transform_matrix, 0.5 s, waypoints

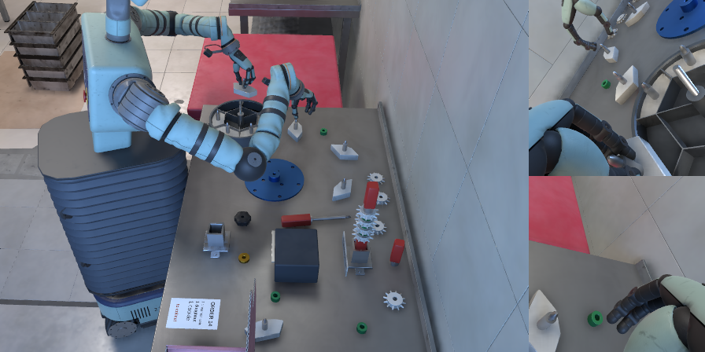R 573 -112 121, -1 0 -100, 94 35 -1, 36, tips 12 16 104, 18 63 105, 3 64 105. L 449 121 113, 0 0 -100, -71 71 0, 6, tips 14 -28 105, 19 -46 106, 4 -46 105. Base. Camera 60 -1302 1089, 22 68 -69, 95 -31 0
right matrix: -0.350 0.937 -0.009 0.573 0.937 0.350 -0.001 -0.112 0.002 -0.009 -1.000 0.121; gripper: 0.036; thumb: 0.012 0.016 0.104; index: 0.018 0.063 0.105; middle: 0.003 0.064 0.105
left matrix: -0.705 -0.709 -0.001 0.449 -0.709 0.705 0.000 0.121 0.001 0.000 -1.000 0.113; gripper: 0.006; thumb: 0.014 -0.028 0.105; index: 0.019 -0.046 0.106; middle: 0.004 -0.046 0.105
base: 0.000 0.000 0.000

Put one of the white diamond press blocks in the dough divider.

right matrix: 0.011 1.000 0.001 0.629 1.000 -0.011 -0.004 -0.166 -0.004 0.001 -1.000 0.105; thumb: 0.013 0.016 0.104; index: 0.018 0.064 0.105
left matrix: -0.769 -0.639 0.008 0.467 -0.640 0.769 -0.003 0.074 -0.004 -0.007 -1.000 0.099; gripper: 0.000; thumb: 0.016 -0.041 0.101; index: 0.017 -0.036 0.102; middle: 0.004 -0.043 0.104
